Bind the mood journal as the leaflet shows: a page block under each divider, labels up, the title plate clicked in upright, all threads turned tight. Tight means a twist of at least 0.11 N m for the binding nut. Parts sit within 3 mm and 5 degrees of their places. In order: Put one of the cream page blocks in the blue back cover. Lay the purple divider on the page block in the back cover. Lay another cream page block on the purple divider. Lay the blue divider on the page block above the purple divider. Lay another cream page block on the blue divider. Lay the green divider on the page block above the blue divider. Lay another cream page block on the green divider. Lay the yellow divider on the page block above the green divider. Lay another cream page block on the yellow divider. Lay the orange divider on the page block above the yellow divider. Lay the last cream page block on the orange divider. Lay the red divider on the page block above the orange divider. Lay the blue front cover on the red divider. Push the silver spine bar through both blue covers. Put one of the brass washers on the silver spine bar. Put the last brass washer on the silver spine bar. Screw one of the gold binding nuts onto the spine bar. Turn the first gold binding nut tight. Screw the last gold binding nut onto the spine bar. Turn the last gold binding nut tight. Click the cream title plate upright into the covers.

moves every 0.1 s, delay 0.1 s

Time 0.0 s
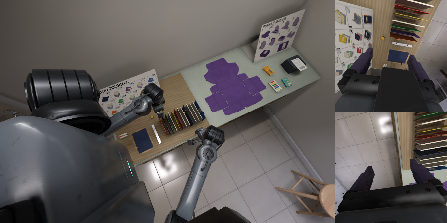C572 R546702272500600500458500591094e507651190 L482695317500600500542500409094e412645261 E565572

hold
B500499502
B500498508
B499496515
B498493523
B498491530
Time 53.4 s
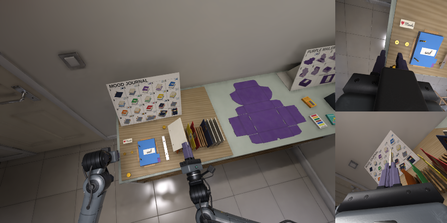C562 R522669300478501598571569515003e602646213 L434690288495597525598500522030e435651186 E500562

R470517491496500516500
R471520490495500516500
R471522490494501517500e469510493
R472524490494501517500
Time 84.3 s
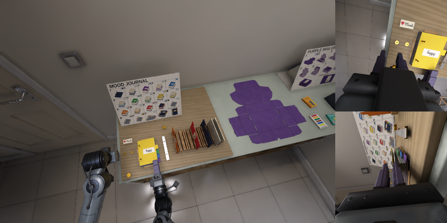C562 R488708284478504597509600498013e555653199 L434690288495597525598500522030e435651186 E500562

R529493496505500490500
R537493505506500486500
R540494509506500484500
R538495510505500483500e538499511
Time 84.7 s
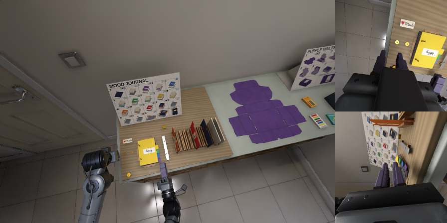C562 R499706283478501598523597504013e566653198 L434690288495597525598500522030e435651186 E500562

R536495509504500483500
R537496510504500483500
R537496510504500483500
R537496509504500483500
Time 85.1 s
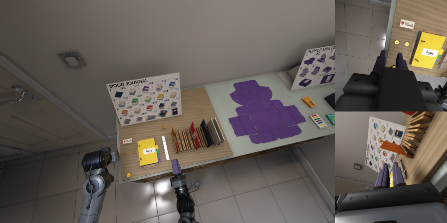C562 R516704287478500598548587511013e582652202 L434689288495597525598500522030e435651186 E500562

R537496509504500483500
R537496510504500483500
R537496510504500483500
R537496509504500483500
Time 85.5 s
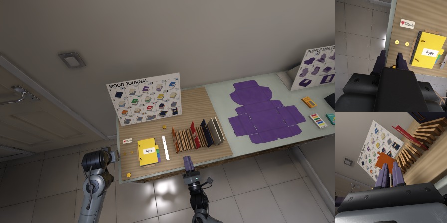C562 R532702291478500597569571516013e596649206 L434689288495597525598500522030e435651186 E500562

R537496509504500483500
R537496510504500483500
R537496510504501483500
R537496509504501483500e521487509
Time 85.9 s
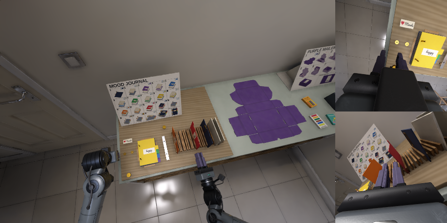C562 R549700296478500597585549519013e608643208 L434689288495597525598500522030e435651186 E500562

R537496509504500483500
R537496510504500483500
R537496510504500483500
R535496510503500484500
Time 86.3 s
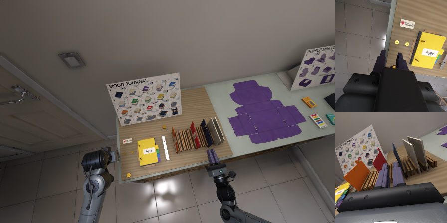C562 R565698300478500598595524521013e617637212 L434690288495597525598500522030e435651186 E500562

R530497513503500486500
R522497516503500489500
R509498518501500494500
R499500519
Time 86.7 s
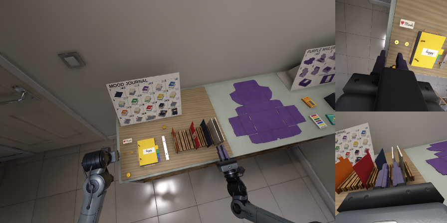C562 R578697306478500598598502522013e622633215 L434690288495597525598500522030e435651186 E500562

R496500517
R496500514
R498500508500500500500
hold
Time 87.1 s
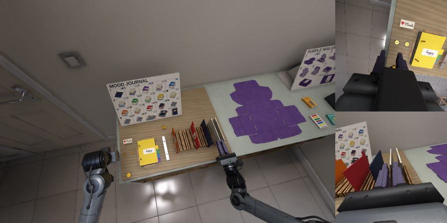C562 R578697313478500598598500522013e621634218 L434690288495597525598500522030e435651186 E500562

hold
hold
hold
R500500500500500500487
hold
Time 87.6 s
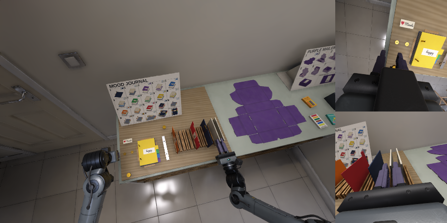C562 R577696314478500598598500522013e621634218 L434690288495597525598500522030e435651186 E500562

hold
hold
hold
hold
R500496500
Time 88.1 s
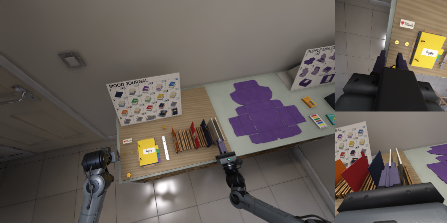C562 R578696314478500598598500522003e621634218 L434690288495597525598500522030e435651186 E500562

R500488500
R500475500
R500461500
R500452500
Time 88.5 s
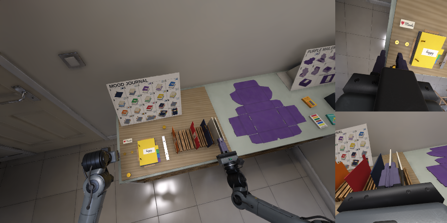C562 R578691314478500598598500522003e625630218 L434689288495597525598500522030e435651186 E500562

R500448501e526468502
R494451499500500503500e520473503
R484459497499500507500
R472475493498500512500
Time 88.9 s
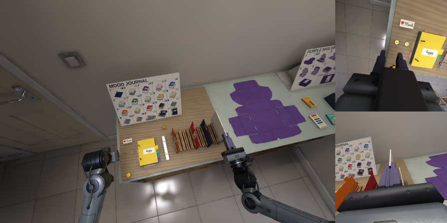C562 R577669314478501598598502522003e636617219 L434690288495597525598500522030e435651186 E500562

R463493491498500516500
R459504490497500517500
R458507490496500518500
R459507490496500518500
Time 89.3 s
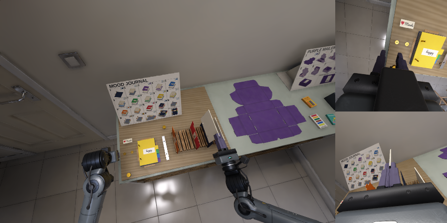C562 R559664309478500598594527521003e630625217 L434689288495597525598500522030e435651186 E500562

R459507490497500518500
R459506490497500518500
R459506490496499518500e471523499
R459507489496499518500e470522499
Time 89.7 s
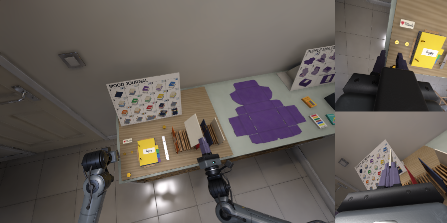C562 R543667305478500598584551519003e620634216 L434689288495597525598500522030e435651186 E500562

R459507490496500518500
R458508489496500518500
R459510489496500518500
R461516489495500517500
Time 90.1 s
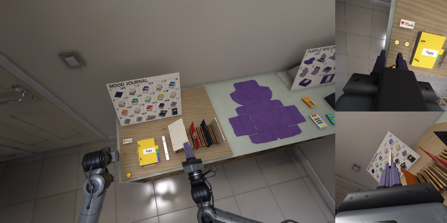C562 R525670301478500598567573515003e606644214 L434690288495597525598500522030e435651186 E500562

R462521489495500517500
R463526488495500518500
R463528487495500518500
R463529487494500517500
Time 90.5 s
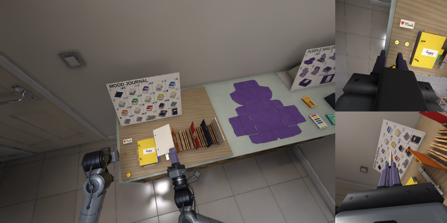C562 R508679296478501598544589509003e588651209 L434690288495597525598500522030e435651186 E500562

R463528488494500517500e457506492
R466529488495500517500e456503493
R469530489495500515500e456501492
R478528492496500510500
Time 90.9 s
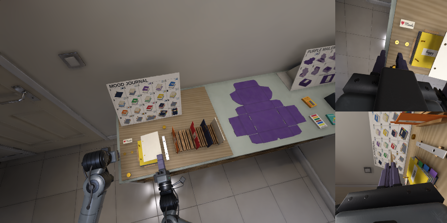C562 R490694289478503597516599501003e564654204 L434689288495597525598500522030e435650186 E500562

R490523496498500505500
R498515500
hold
R501501500
